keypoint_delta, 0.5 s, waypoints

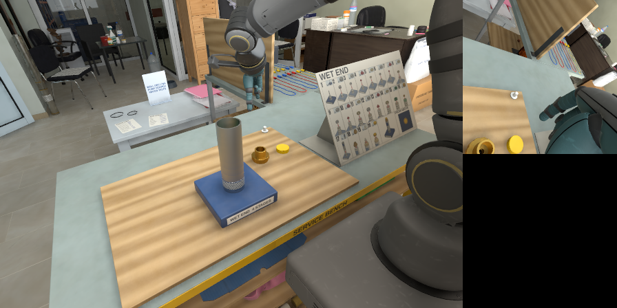R 43 254 633, 1 100 0, 33 0 94, 48, tips 13 -2 105, 13 81 105, 6 36 62. Base. Camera 1273, -4 56 83, 100 7 0

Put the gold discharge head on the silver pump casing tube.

R520638535515499502484500500t500500500i500500500m500500499 B500500500
